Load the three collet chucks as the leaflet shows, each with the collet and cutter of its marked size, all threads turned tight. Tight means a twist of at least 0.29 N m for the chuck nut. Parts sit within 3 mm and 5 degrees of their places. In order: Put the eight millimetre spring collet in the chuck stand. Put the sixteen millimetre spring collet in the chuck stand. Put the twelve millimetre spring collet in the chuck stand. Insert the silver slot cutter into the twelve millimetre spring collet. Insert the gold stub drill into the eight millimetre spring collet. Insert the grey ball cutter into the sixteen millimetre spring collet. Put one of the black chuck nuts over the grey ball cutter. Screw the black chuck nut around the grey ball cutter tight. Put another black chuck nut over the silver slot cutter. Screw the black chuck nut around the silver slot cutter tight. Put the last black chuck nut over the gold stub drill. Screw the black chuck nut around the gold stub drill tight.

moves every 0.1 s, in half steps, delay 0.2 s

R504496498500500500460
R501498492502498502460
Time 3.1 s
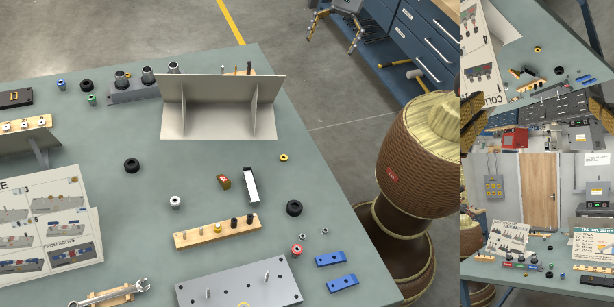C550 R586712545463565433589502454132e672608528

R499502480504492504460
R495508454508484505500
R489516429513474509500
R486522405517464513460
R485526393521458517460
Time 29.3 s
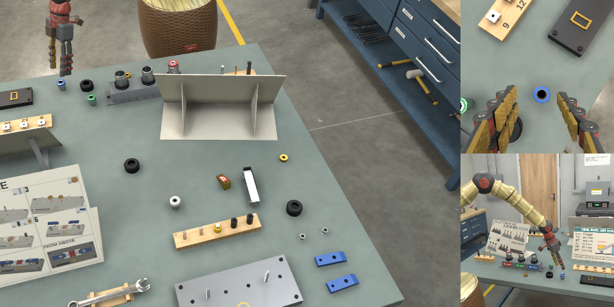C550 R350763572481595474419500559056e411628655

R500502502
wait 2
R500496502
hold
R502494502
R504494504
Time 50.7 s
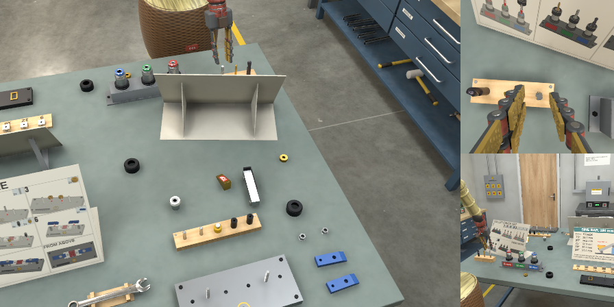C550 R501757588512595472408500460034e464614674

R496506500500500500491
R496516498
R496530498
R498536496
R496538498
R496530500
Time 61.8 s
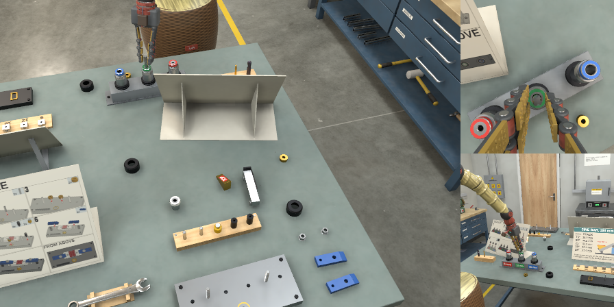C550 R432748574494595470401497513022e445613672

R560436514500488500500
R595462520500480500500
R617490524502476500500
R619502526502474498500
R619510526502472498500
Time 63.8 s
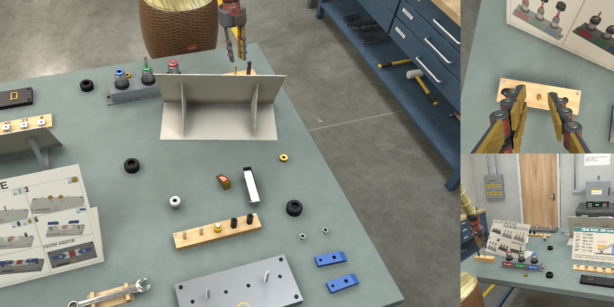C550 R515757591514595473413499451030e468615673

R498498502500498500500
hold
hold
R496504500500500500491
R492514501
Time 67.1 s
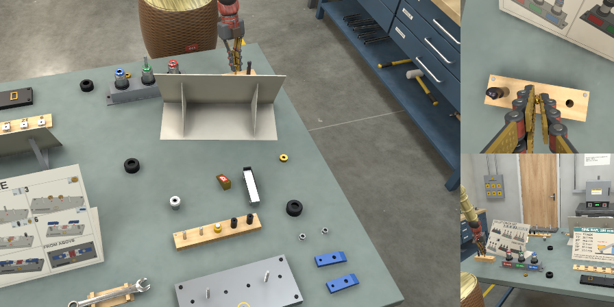C550 R514769591514595474413499450006e472620666

R498452502
R498440502
R498444502
R496460502
R498480500
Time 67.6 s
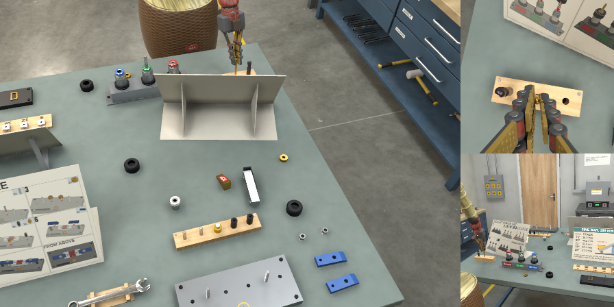C550 R514760591515595473413499450006e469617671

hold
hold
hold
hold
R488486501500502498500
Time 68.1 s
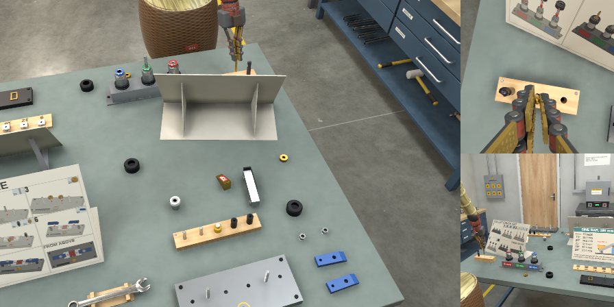C550 R514757591514595474413499450006e468615673

R476474498500506500500
R451458493500510500500
R427448489500514500500
R406442486500520500500
R394442485500524502500
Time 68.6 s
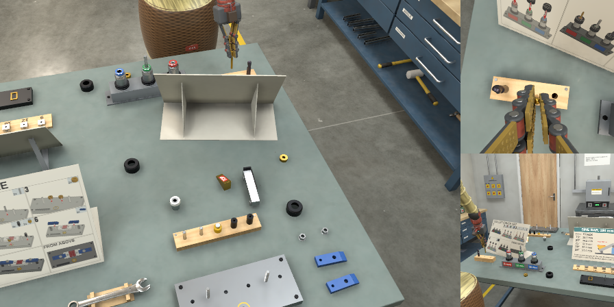C550 R508751590514595473411500454006e465613676

R389444481500526504500
R388446481500526504500
R386450484500526504500
R384454484500526504500
R390464483500526504500
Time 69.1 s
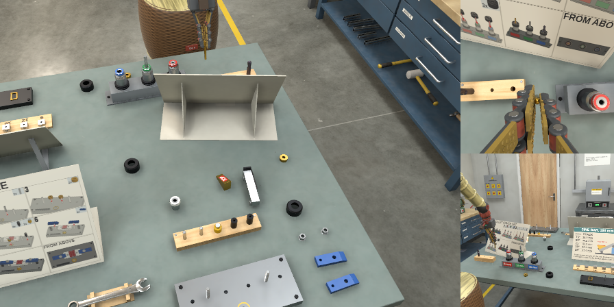C550 R482738586508595471404500473006e455608686

R400476484500524504500
R418494488500520504500
R439510492500516504500
R463520496
R484518500498504502500
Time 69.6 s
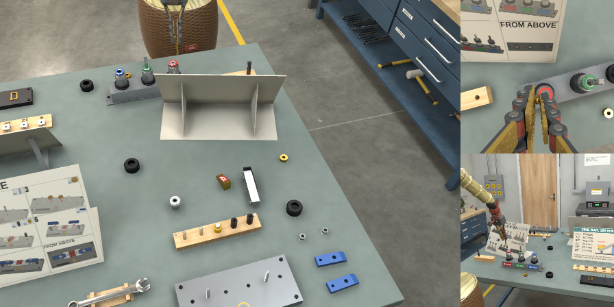C550 R458732582501596471400499493006e451607689

R496510502
hold
hold
hold
hold
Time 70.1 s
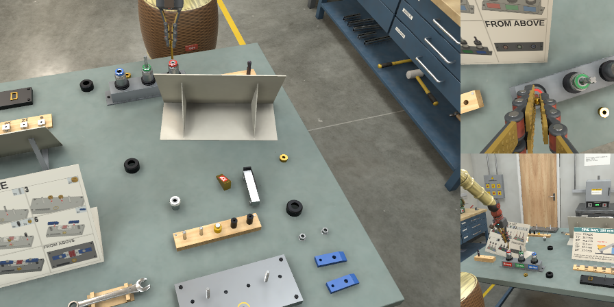C550 R455736581499595470400497496006e451608687

R500502502
R500506502500500502500
R500512502
R500514502
R500516502
R500516502
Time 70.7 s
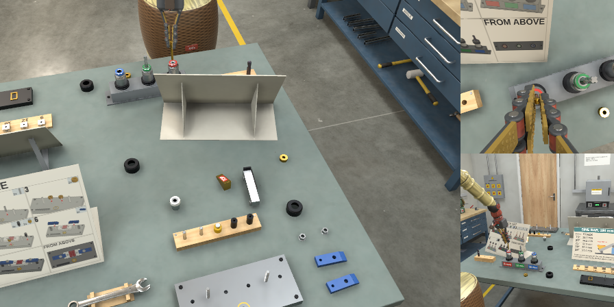C550 R455737581498595470400497496006e451608685

R498512502
R498506502
R498500502
hold
hold
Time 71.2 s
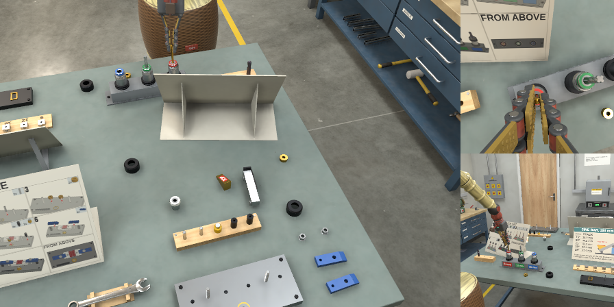C550 R455741581498596470400497495006e451609683

R498506502
R498516502
R498526502
R498530502
R498528502
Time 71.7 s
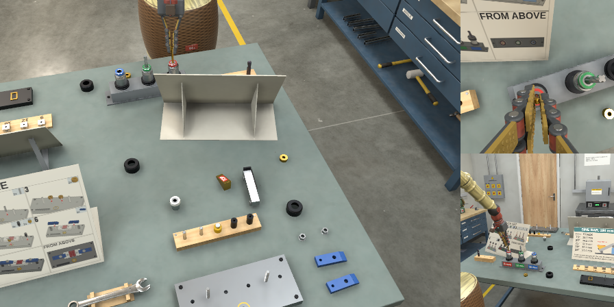C550 R455743581498595470400497495006e451609682

R498522502
R498514502
R498508502
hold
hold
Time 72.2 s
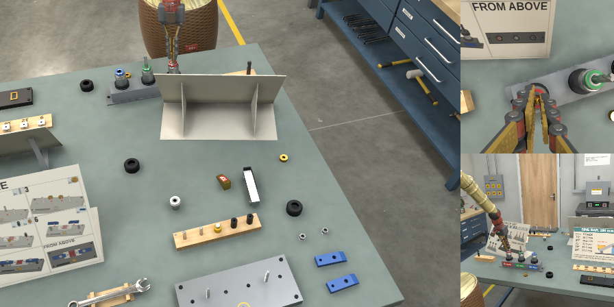C550 R455750581498595470400497495006e451611678

R498502502500500500513
hold
hold
hold
hold
R500498500
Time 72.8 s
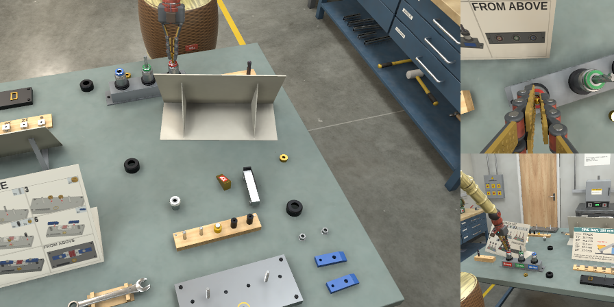C550 R455750582498595470400497495007e451611678

R500496502500500500500
hold
hold
hold
R498484502
R500466502500500500519
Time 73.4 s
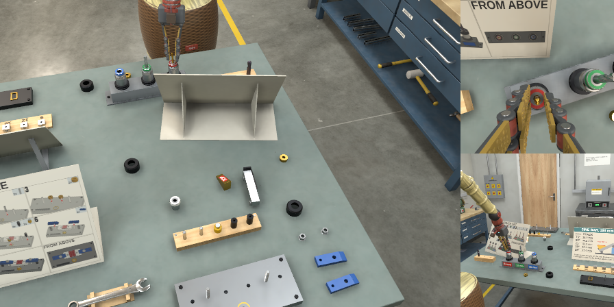C550 R455751581498595470400497495019e451612677

R508438503500498500500
R525424507500494500500
R560432514500486498500
R595460520500478498500
R615486522500472498500
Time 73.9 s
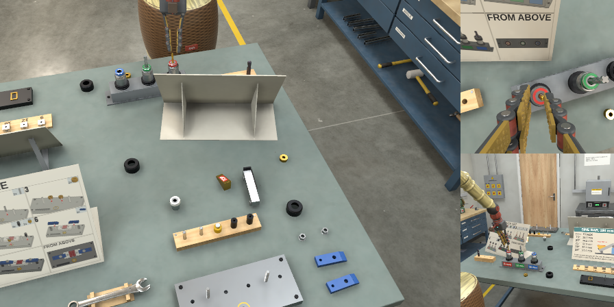C550 R458739582499595470400497493021e451609684

R621502522500472498500
R621510524500472498500
R619516524500472496500
R617520524502472496500
R615524524502472496500
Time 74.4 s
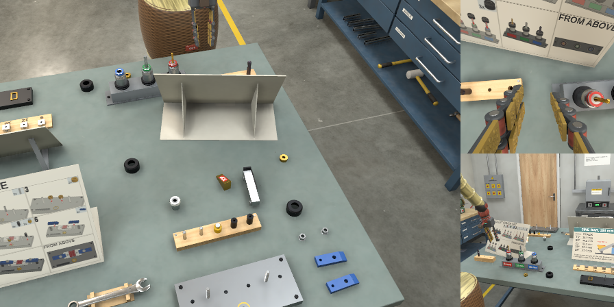C550 R487737588506595470404497471038e455608688

R615530524502472496500
R611534525500474496500
R601538522500478496500
R584542519500482496500
R562544514500486496500
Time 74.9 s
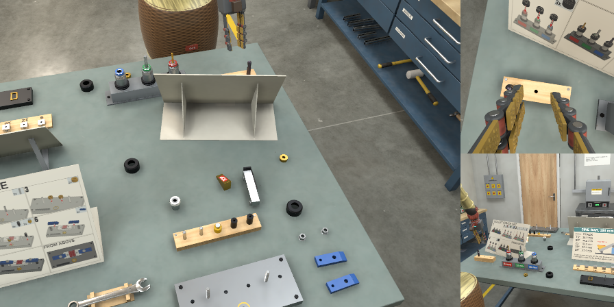C550 R516745593513595473413498450038e464610681

R539542510502490496500
R521530506
R506520503
R500508502500498498500
R498502502
